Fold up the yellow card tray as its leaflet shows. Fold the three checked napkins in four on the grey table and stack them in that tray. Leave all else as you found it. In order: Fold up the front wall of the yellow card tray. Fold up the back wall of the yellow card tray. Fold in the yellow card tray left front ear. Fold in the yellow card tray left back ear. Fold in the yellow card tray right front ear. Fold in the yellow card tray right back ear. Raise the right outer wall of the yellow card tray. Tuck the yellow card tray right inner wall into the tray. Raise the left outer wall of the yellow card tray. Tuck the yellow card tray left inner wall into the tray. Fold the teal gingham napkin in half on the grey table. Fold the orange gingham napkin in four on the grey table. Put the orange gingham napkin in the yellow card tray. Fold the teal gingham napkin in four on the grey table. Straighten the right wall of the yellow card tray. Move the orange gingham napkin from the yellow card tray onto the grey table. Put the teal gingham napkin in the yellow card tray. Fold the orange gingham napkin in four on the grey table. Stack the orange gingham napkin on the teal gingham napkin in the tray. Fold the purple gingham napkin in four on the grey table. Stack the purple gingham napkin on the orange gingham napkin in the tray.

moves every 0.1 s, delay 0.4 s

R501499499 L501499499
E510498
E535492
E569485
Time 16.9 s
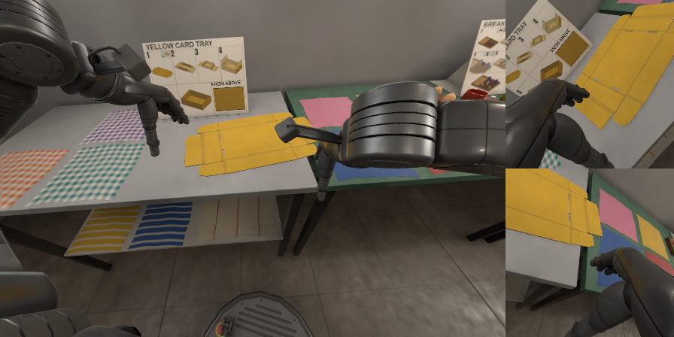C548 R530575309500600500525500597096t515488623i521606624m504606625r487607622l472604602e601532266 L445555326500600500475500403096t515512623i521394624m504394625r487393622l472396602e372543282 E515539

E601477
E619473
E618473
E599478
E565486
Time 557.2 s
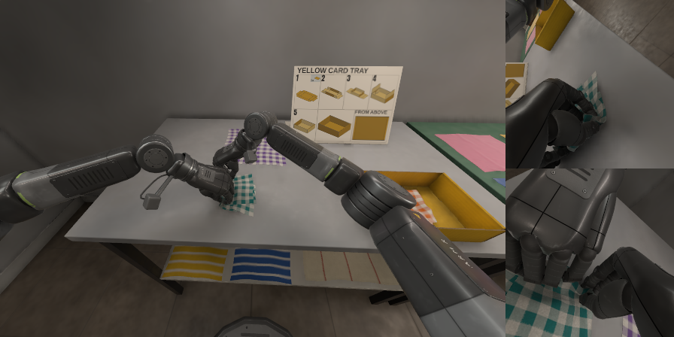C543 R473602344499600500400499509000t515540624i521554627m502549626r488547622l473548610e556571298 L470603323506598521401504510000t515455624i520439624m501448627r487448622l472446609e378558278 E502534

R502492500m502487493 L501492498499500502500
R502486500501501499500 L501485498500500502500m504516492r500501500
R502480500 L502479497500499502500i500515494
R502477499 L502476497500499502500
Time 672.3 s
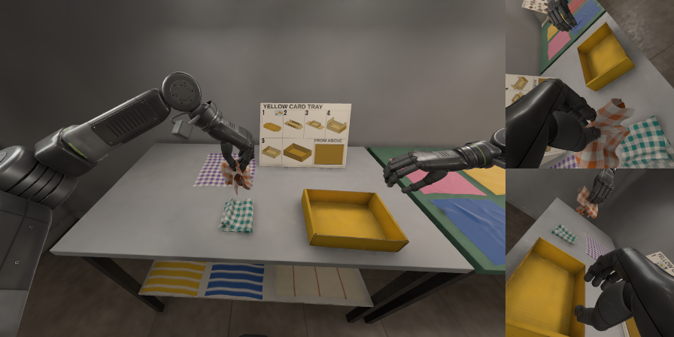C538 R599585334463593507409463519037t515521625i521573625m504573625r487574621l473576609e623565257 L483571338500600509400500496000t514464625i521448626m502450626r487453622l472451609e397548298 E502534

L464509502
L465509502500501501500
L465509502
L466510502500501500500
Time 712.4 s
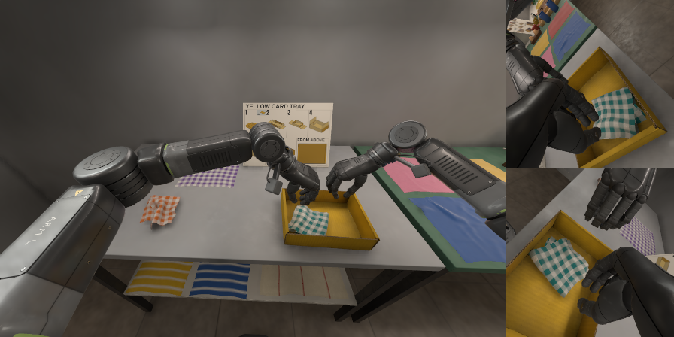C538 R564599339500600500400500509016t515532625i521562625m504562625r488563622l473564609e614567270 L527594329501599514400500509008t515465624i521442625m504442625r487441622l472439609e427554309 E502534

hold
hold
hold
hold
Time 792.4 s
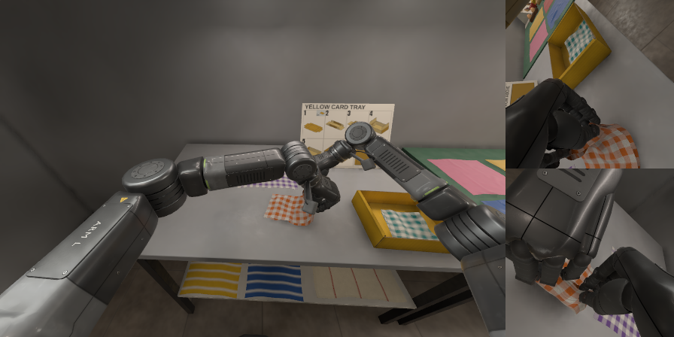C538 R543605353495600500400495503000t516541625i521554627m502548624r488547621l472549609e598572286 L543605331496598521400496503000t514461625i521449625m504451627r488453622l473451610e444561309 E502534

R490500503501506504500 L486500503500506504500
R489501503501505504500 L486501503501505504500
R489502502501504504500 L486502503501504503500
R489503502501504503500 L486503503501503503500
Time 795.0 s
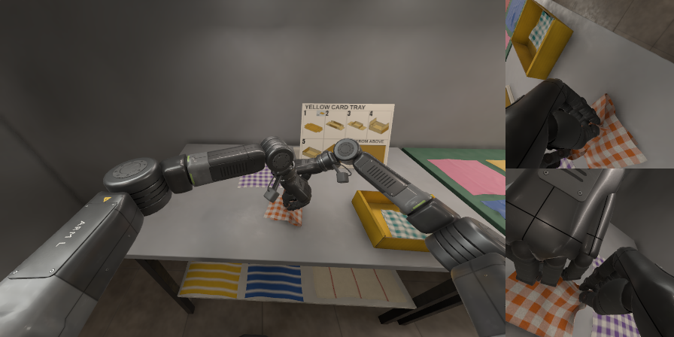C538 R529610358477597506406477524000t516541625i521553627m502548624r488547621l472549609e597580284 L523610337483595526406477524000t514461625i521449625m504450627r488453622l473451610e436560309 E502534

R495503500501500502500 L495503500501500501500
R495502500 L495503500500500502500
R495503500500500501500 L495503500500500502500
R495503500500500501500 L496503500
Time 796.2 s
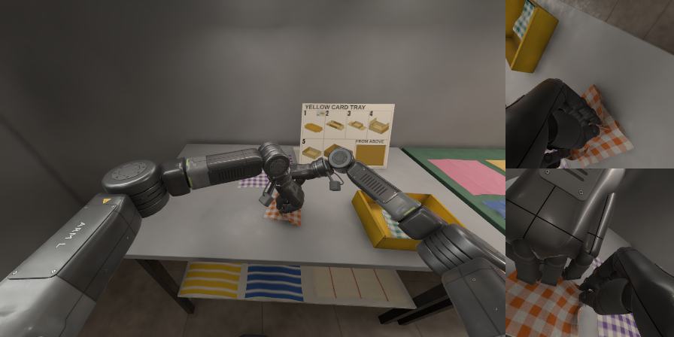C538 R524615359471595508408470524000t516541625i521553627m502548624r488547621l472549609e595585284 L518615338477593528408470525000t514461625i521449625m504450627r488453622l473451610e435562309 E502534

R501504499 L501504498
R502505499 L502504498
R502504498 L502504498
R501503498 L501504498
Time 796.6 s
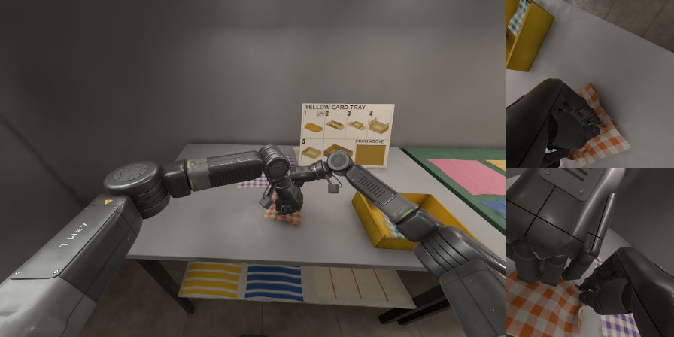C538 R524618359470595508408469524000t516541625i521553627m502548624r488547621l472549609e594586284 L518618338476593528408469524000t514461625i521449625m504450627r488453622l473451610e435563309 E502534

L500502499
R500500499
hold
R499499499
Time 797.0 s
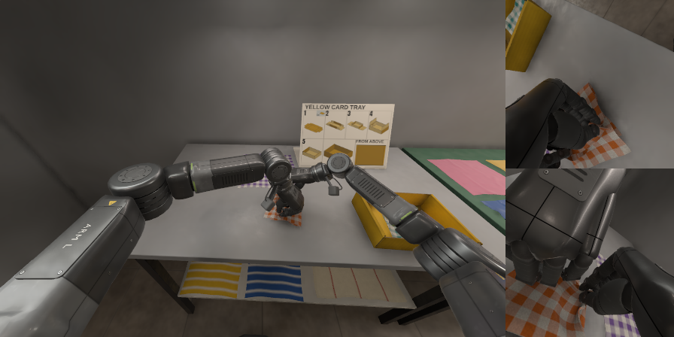C538 R524620359470595508408469524000t516541625i521553627m502548624r488547621l472549609e594587283 L519620338476593528408469525000t514461625i521449625m504450627r488453622l473451610e436564309 E502534

hold
Rt504537480i497475488m502493496r500501500l500502500 L499499499500500499500t506464481i498518491m501512493r500499500l499499500
R499499499500500498500t502519490i499489495m502503499r499508501l498507501 L498499499500500498500t504480491i499505497m500500497r499492500l498492501
R498500499499500497500t500493499i500509500m500517502r499521501l498518501 L498500499499500497500t502506499i500487500m501486499r499482502l498480501
R498500499499500496500t499478500i499517499m500523502r499524500l500525500 L498500499499500496500t502519500i500482500m502479499r499478501l499478500
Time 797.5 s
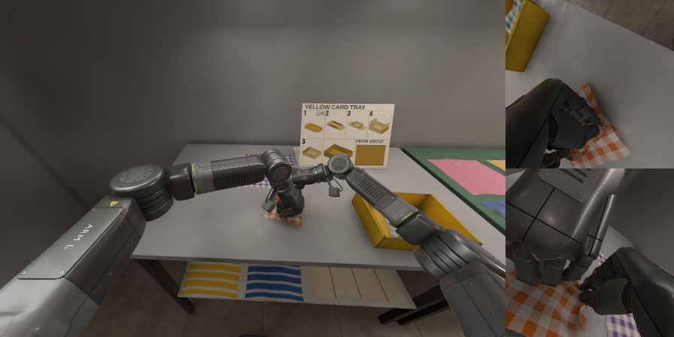C538 R525621359470595508408469524000t516541625i521553627m502548624r488547621l472549609e594588283 L519621338476593528408469525000t514461625i521449625m504450627r488453622l473451610e437564309 E502534

R498500500499500495500t499475500i499519499m501520500r501518500l502518499 L498500499499500494500t502524501i500482499m501484499r501486499l501485499e492502500
R498500500499500494500t499483500m502513499r501509499 L498501499499500494500t500516501i500487500m500487500r501493498l501493499
R497500499499500493500t500495500i500505500m501505500l501503499 L497501500498500493500i500494500m500495500r501494499l501495499
R498501499498500493500m500501501 L498501499498500493500t499500500r500495500
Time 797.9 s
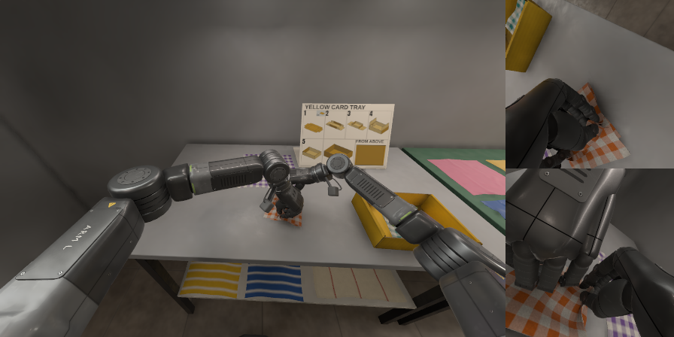C538 R525621359472596507407471524002t516541623i522557626m503558625r487561622l470561610e594587283 L519621338478594527407471525003t515460623i521443625m504443625r487441623l471438611e435565309 E502534

R498501499498500493500 L498501500498500493500t500499500
R498500500498501493500m500499500 L498500499499500493500
R498500499499500493500 L498500499499500493500
R498498499499500493500 L498499499498500494500
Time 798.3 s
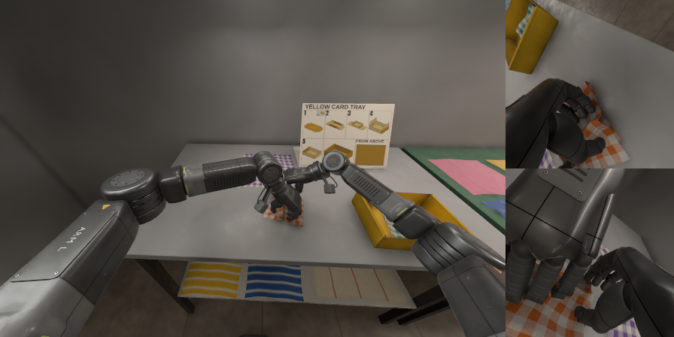C538 R524621359480598506405480525040t515520624i521574626m504574625r488574621l473575609e593585285 L519622338487596525405480525039t515480624i521427625m504427625r488429622l472426609e432566308 E502534

R498499499499500494500 L498499500498500494500
R498499500498500494500 L498499500498500494500
R499499500498500494500 L498500499499500494500
R498499499499500495500e496492505 L499499499499500495500
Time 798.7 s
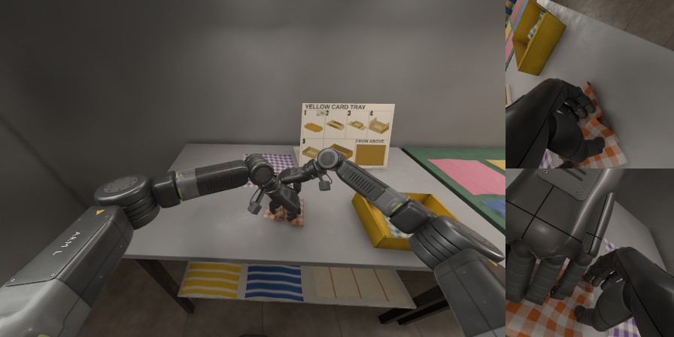C538 R525622359490599503404489525038t515520624i521573626m504573626r488574621l473575609e591582287 L519622338496597523404490525038t515479624i521427625m504427625r488427622l472425609e427570307 E502534

hold
R499498499500500499500
hold
hold
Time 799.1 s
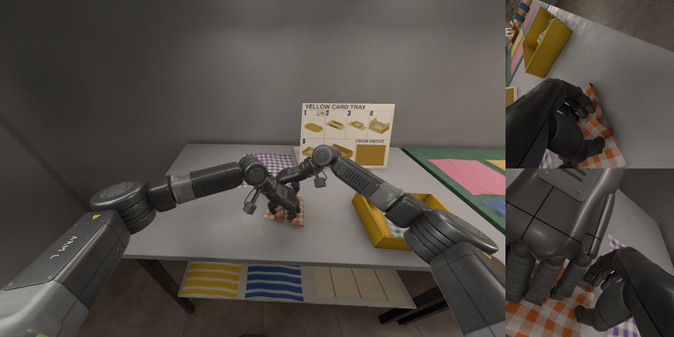C538 R525622359498600501403498525038t515520624i521573626m504573626r488574621l473575609e589580290 L519622338503598521403498526038t515479624i521427625m504427625r488427622l472425609e424573306 E502534

hold
R499496499 L499496499
R499493499 L499493499
R500489499 L499489499
R500486498 L500487498
R502484498 L502485498
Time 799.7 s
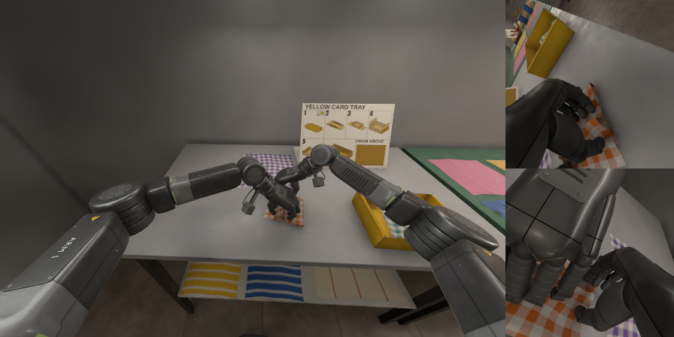C538 R524622359500600501403499525038t515520624i521573626m504573626r488574621l473575609e589579290 L519622338505598520403499526038t515479624i521427625m504427625r488427622l472425609e423574306 E502534

R503484498 L504484498
R506485497 L506484498
R507485497 L507485497
R509486497 L508486496
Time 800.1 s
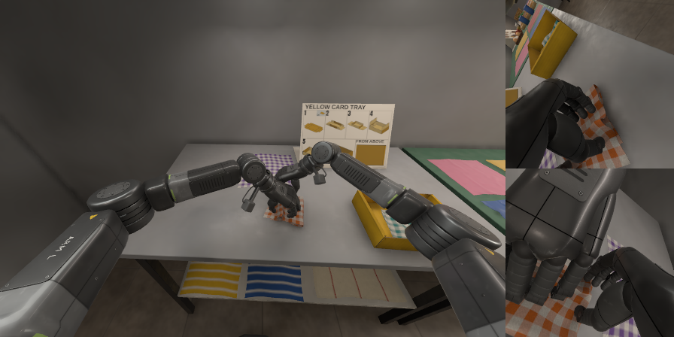C538 R524620359499600501403499525038t515520624i521573626m504573626r488574621l473575609e589577291 L519620338505598520403499526038t515479624i521427625m504427625r488427622l472425609e423572306 E502534

R508486497 L508486496
R508487496 L508487497
R507487497 L507488498
R506490497 L506490497
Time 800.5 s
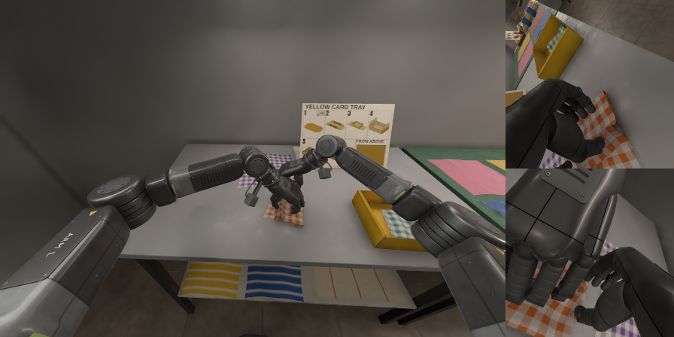C538 R527613358499600501403499525038t515520624i521573626m504573626r488574621l473575609e591575290 L521613337505598520403499526038t515479624i521427625m504427625r488427622l472425609e425570307 E502534

R504492498 L504492498
L501495498
hold
hold
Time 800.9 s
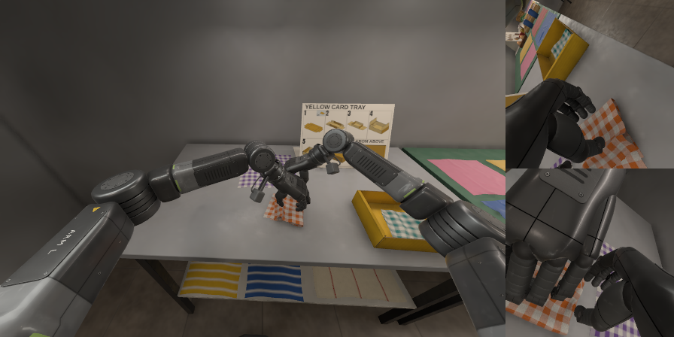C538 R530608358499600501403499526038t515520624i521573626m504573626r488574621l473575609e594573289 L525609337505598520403499526038t515479624i521427625m504427625r488427622l472425609e428567308 E502534

hold
hold
R499500499 L499501499
R499503499 L499503500
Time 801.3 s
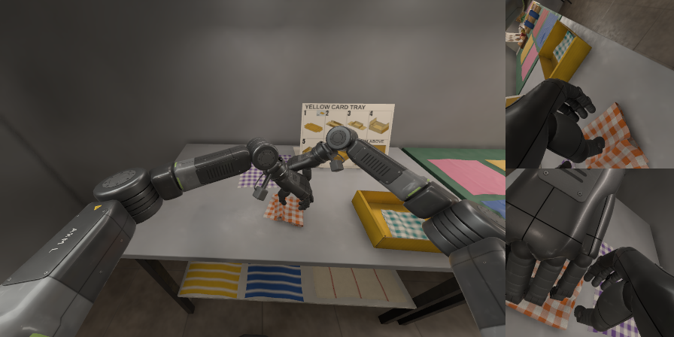C538 R531607357499600501403499525038t515520624i521573626m504573626r488574621l473575609e594572289 L526607336505598520403499526038t515479624i521427625m504427625r488427622l472425609e429566308 E502534

R498507499 L499507500
R498509499 L498509499e499503500
R498510499 L498511499e498504499
R498511499 L498511499e498505499
R498511499 L498511499
R498512499 L498511499
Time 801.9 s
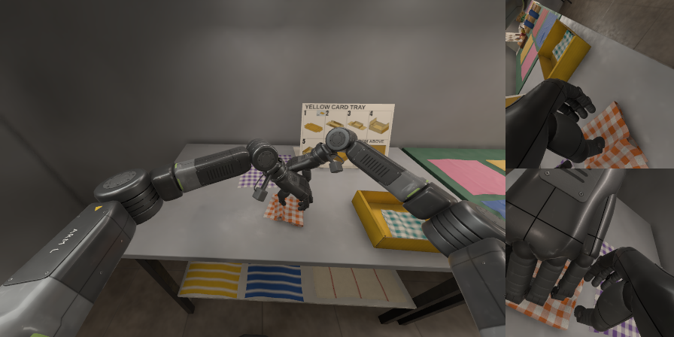C538 R531608357499600501403499525038t515520624i521573626m504573626r488574621l473575609e594573289 L526608336505598520403499526038t515479624i521427625m504427625r488427622l472425609e429567308 E502534

R498511499e499502500 L498511499500500499500
R498511499 L499511499
R499510500 L498511499
R498511499 L498511499
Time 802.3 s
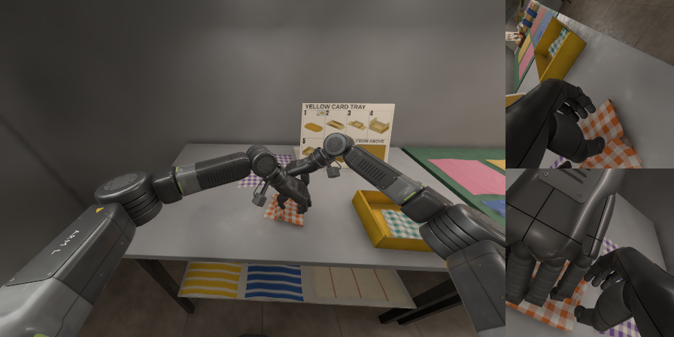C538 R531613357499600500403499525038t515520624i521573626m504573626r488574621l473575609e594575288 L525613336505598520403499526038t515479624i521427625m504427625r488427622l472425609e429569308 E502534

R498511499 L498511500
R498510499 L498510500
R498507500 L498508499
R499505499 L499505499
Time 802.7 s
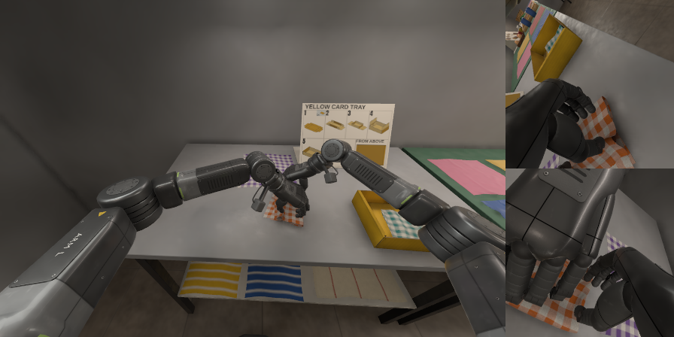C538 R531618358499600501403499525038t515520624i521573626m504573626r488574621l473575609e594576288 L525618336505598520403500526038t515479624i521427625m504427625r488427622l472425609e428572307 E502534

R499502499 L499502499
hold
hold
hold
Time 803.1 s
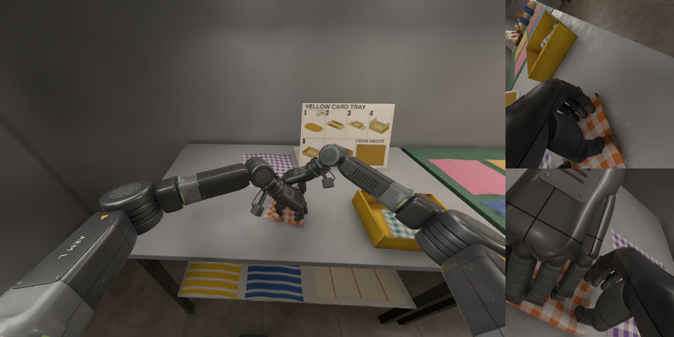C538 R530622358499600500403499525038t515520624i521573626m504573626r488574621l473575609e593579288 L525622336505598520403500526038t515479624i521427625m504427625r488427622l472425609e428574307 E502534

hold
R499499499 L499500499
hold
R499500499 L499500500
L499500500
hold
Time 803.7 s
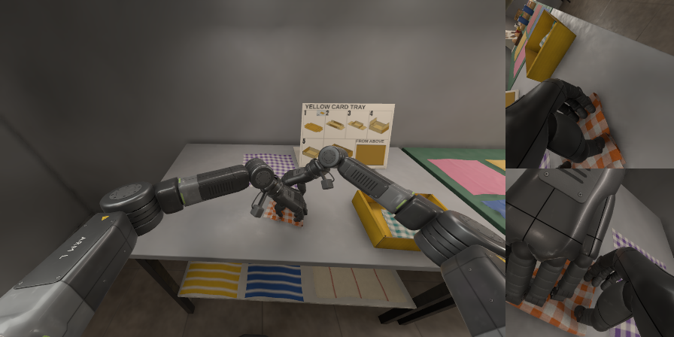C538 R530623358499600501403499525038t515520624i521573626m504573626r488574621l473575609e593579288 L525623336505598520403500526037t515479624i521427625m504427625r488427622l472425609e428575306 E502534

L500500499
hold
hold
hold
L498500499t500506500i500494500m500494500r500494500l500494500
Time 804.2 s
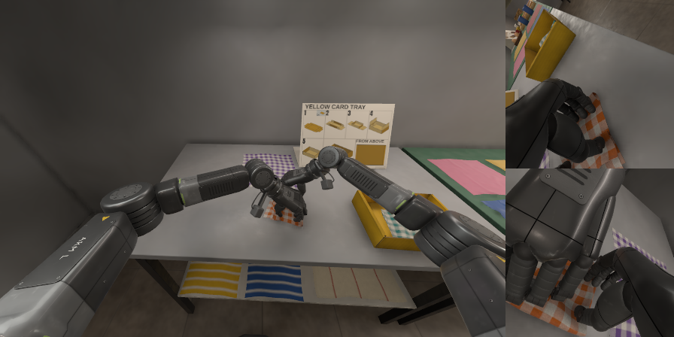C538 R530623358499600501403499525038t515520624i521573626m504573626r488574621l473575609e593579288 L525624337505598520403500526037t515479624i521427625m504427625r488427622l472425609e428575306 E502534

L497500500t500511500i500487500m500489500r500489500l501492500
R500499499 L496500500t500511500i500486500l501493500
R500500499 L495499500t500508500i500488500
L495499500t500503500i500493500l500497500
L496500500l499497500
Ri500499499 L496500500i500499500
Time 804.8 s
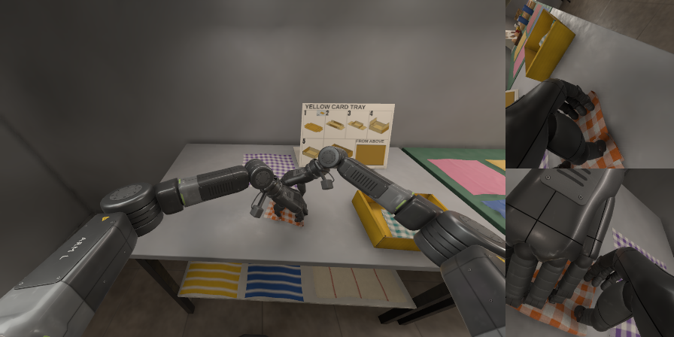C538 R530623358499600501403499525038t515520624i521573626m504573626r488574621l473575609e593579288 L524624337505598520403500526052t515486624i521419625m504419625r488419622l473418609e428575306 E502534

L496500500t500499500i500501500
L496500500t500495500m500501500r500503500l500504500
Lt501490500i500506501m500502500
Lt501485499i500509501m500504500
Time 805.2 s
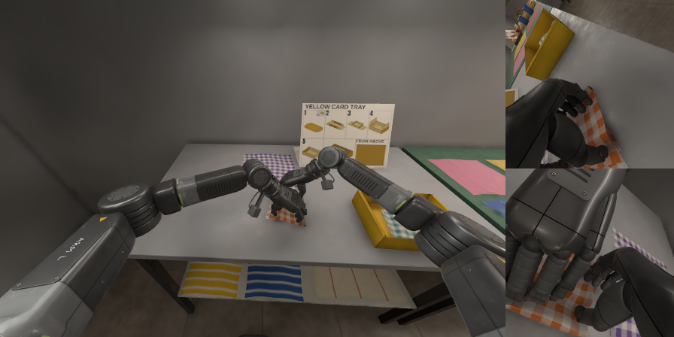C538 R530623358499600501403499525038t515520624i521573626m504573626r488574621l473575609e593579288 L523624337505598520403500526063t515491624i521411625m504416625r488416622l473414609e427575306 E502534

Lt501489499i500508500m500504500r500503500l500502500
Lt500495499m500504499r500504500l500503500
Li500505500m500504500r500506500l500505500
R499499500 Lt499501500m500504500r500506500l500505500
